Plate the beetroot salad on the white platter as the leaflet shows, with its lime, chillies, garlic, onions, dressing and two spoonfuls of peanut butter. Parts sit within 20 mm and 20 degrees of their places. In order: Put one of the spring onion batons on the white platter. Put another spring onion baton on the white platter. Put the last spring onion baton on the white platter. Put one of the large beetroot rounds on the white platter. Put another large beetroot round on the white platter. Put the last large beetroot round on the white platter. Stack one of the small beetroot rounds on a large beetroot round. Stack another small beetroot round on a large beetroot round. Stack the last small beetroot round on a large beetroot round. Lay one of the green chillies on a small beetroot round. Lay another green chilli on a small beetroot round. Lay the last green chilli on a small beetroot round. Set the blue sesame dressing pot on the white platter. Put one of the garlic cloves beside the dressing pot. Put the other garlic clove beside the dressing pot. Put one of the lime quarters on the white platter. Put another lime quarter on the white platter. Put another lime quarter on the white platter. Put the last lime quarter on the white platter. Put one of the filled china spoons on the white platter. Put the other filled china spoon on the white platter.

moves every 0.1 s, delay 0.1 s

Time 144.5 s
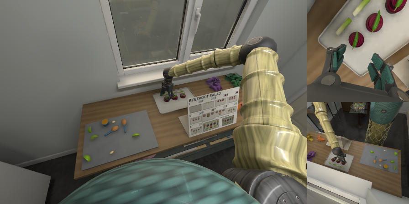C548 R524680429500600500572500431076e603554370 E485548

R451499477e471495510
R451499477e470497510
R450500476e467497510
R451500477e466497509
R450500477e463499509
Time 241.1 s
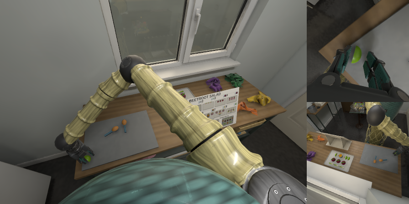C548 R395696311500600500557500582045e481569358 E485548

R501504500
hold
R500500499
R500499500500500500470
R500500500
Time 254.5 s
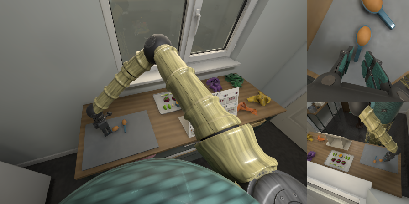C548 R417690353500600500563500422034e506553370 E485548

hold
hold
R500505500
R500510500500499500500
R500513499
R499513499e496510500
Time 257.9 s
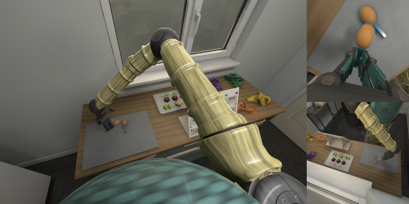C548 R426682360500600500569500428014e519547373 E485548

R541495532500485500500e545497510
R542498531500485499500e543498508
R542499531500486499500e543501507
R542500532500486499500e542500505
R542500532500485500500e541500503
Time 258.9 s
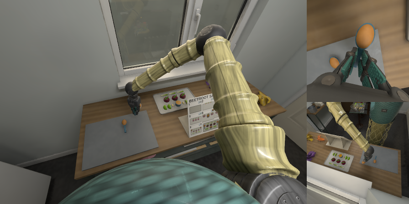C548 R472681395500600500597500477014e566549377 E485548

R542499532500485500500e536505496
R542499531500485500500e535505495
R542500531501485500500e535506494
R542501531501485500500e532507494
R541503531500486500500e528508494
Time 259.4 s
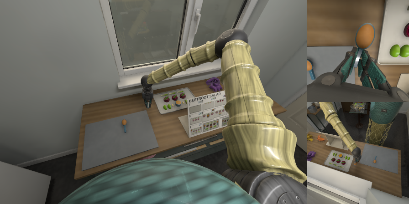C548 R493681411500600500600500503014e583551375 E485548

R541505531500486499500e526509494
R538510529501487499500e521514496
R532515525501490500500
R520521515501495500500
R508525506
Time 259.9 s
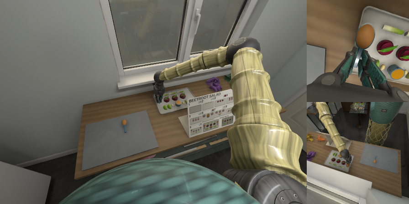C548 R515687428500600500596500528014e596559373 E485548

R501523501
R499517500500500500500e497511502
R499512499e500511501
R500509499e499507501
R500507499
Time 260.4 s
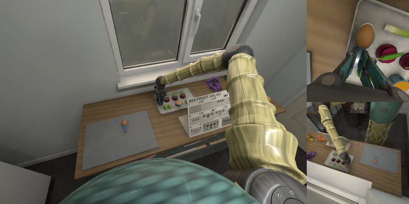C548 R517697429500600500596500528014e594565374 E485548

R499504500500500500510
R499501500500500500507
hold
hold
hold
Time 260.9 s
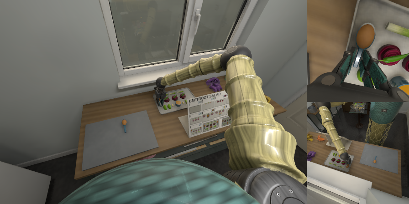C548 R517699429500600500596500528021e593566375 E485548

hold
hold
hold
R499499499
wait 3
R499493500
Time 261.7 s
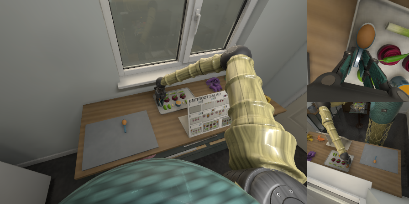C548 R517699428500600500596500528021e593566374 E485548

R499486500500500500503
R500478499
R498474497500500500503e507486496
R488471489e503484497
R478474479500500500505e496483499
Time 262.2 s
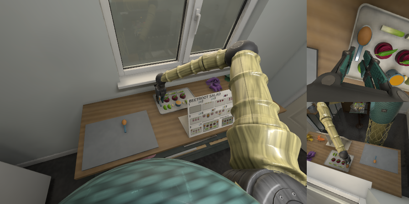C548 R516688428500600500596500528026e595560373 E485548

R469481471e489483501
R463490465500500499504e481487504
R461495464e475491506
R461498464499501500500e473493506
R462499464e474493505
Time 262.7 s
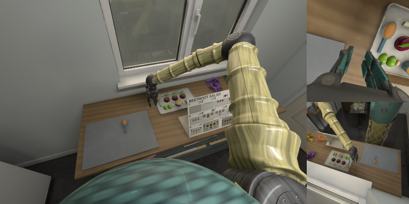C548 R495681408500600500596500527035e585551375 E485548

R462499464e472494505
R461499463500500500500e470495505
R460499463e467497505
R461500464500501500500e466497504
R462500464e465498503
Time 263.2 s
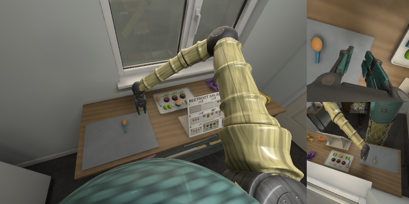C548 R474681388500600500596500526035e567548377 E485548

R462501464e464501503
R462502464e463502502
R463504466e462503501
R466506469500501500500e464505500
R472508474e470508500
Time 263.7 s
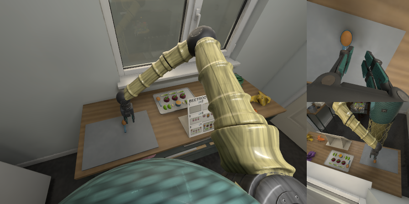C548 R454683370500600501597499526035e547549378 E485548

R479510480e477508500
R486511487
R491512492
R496511496
R499509498
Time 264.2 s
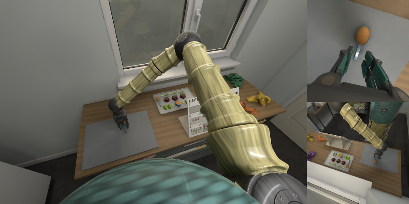C548 R446689363500600500597500525035e537554378 E485548

R500505500
hold
hold
hold
R500505500
R500510500
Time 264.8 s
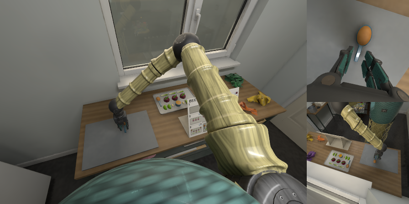C548 R446690363500600500597500525035e537555378 E485548

R500513500
R500513500e501513502
R500511500e499511501
R500507500
R500503500500499500500
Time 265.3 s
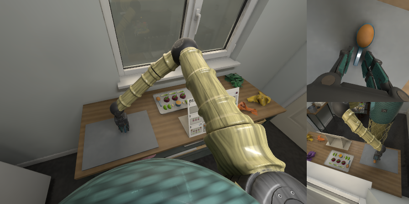C548 R447696363500600500597500525035e535559378 E485548

hold
hold
R500500500500500500475
hold
hold
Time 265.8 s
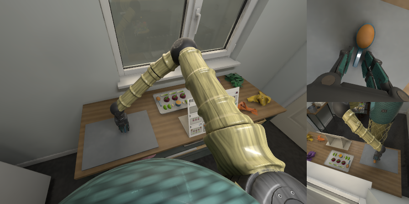C548 R447697363500600500597500526034e535559378 E485548

hold
hold
R500499499
R500497499
R499492500
R499487500
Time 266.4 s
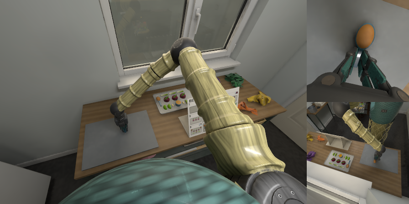C548 R447697363500600500597500526014e535559378 E485548

R500484500
R500484500e507491500
R500487500
R500491500
hold
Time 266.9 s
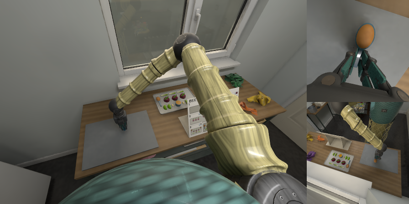C548 R446690363500600500597500526014e537555378 E485548

hold
hold
hold
hold
R501500500
hold
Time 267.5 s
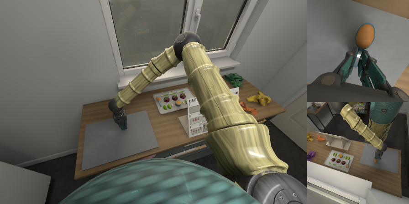C548 R446689363500600500597500526014e537554378 E485548

hold
hold
R502494501
R506488504
R516485509e521489500
R527486515e533491501
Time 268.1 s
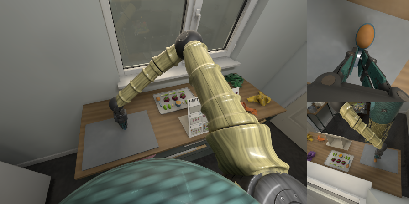C548 R448686364500600500597500526014e539552378 E485548

R537489522e540490500
R542493525e543491499
R545496527e545495498
R544497527e544497497
R545499526e543497495
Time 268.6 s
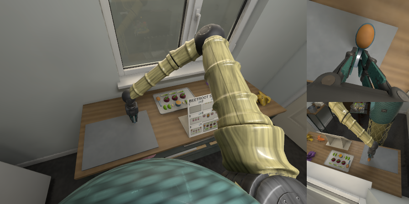C548 R468681376500600500597500526014e561547378 E485548

R545500526500500500500e542498494
R545500526e541500493
R545500527e538501492
R545500527e540501490
R544499527e536502490
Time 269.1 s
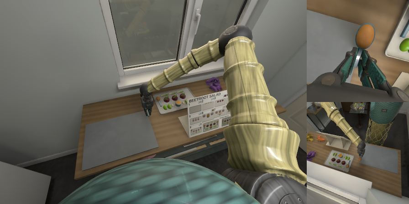C548 R495681392500600500597500526014e589547373 E485548

R545499527500499500500e535502489
R544500526e534502488
R545500527e532504488
R545499527e530504488
R544499527e528505488
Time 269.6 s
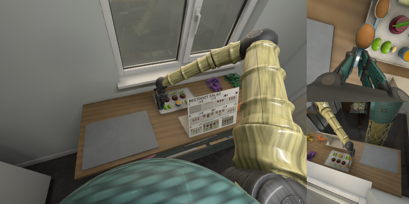C548 R518681406499600499596501527014e604549368 E485548

R544500527e526506488
R545500527e525506488
R545499527e524507488
R545499527e521507489
R545499527e518506490
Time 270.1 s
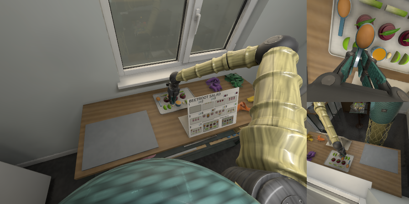C548 R545681422499600499596501527014e621553360 E485548

R545499527501499499500e516507491
R545500527e515510492
R544500526
R544501526
R544503527e508511496
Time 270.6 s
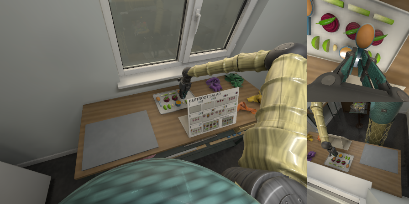C548 R568681436500600500596500528014e628556356 E485548

R543505527e506514498
R540510525e503516500
R535515521
R522521513
R507523505
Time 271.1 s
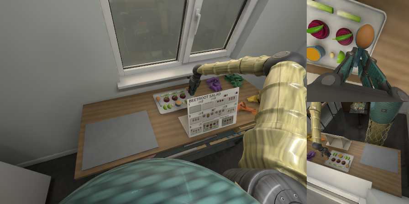C548 R592687450500600499596500528014e629566356 E485548

R500521501
R499517499
R498513499
R499510499
R499505500
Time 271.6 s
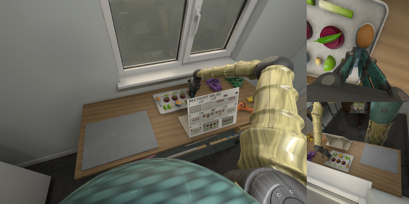C548 R593697451501600500596499528014e627570359 E485548

R499502500500500501510
R499501499
R500500499500500500500
hold
hold
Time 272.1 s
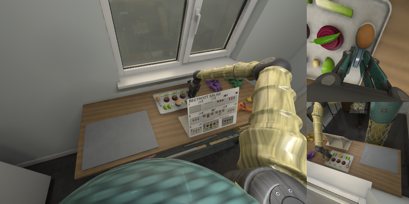C548 R593699451500600500596500528024e626571359 E485548

hold
hold
hold
R498499499
hold
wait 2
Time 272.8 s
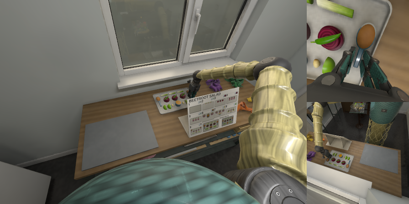C548 R593699451500600500596500528024e626571359 E485548

R500493500
R500487500e506495495
R499480499e508493494
R499474499500500500540
R496465499500500500540
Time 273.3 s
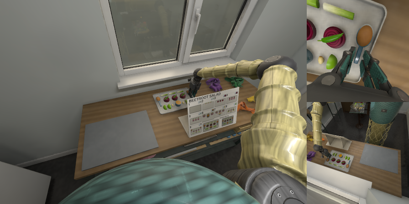C548 R593692451500600500596500528024e628569357 E485548

R493459497500500500540
R486455495500500500540e507476492
R481454494499500499540e505477492
R478455493499500499537e503479494
R477457493e502479494
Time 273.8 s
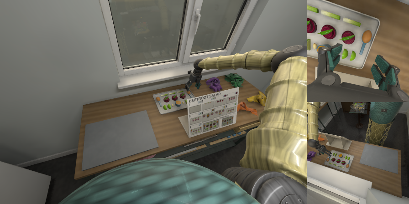C548 R587670449500600501596500528100e632557353 E485548

R478461493e500480495
R480465494e499483496
R483471495e499487497
R487477496
R490483497
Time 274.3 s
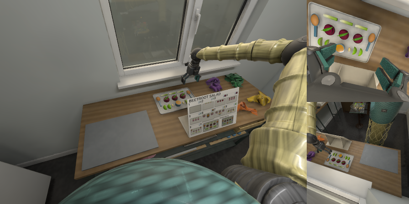C548 R577651446500600501596499528112e633547350 E485548

R493488497
R496494498
hold
hold
hold
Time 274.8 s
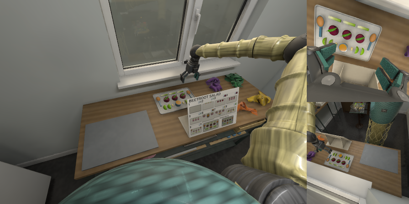C548 R574647445500600500596500528112e633544350 E485548

hold
hold
hold
hold
hold
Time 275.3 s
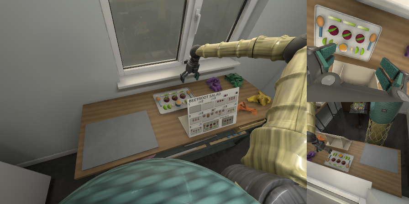C548 R574647445500600500596500528112e633544350 E485548

hold
hold
hold
hold
hold
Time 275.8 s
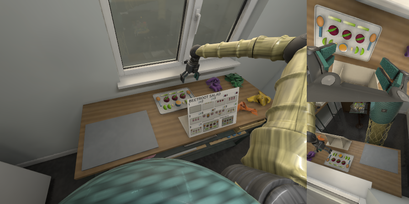C548 R574647445500600500596500528112e632544350 E485548

done
